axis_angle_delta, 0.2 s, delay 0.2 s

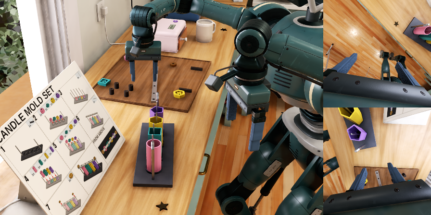R 488 -182 169, -1 -5 -100, 97 -25 0, 59. L 381 336 284, 0 0 -100, 0 -100 0, 110. Base. Camera 733 1017 786, -21 -83 -51, -97 24 0

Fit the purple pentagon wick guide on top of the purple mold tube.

right position: -1.6 -12.1 -1.4; rotation: -0.92 0.20 0.33 1.9
left rotation: 0.99 -0.13 0.02 0.1
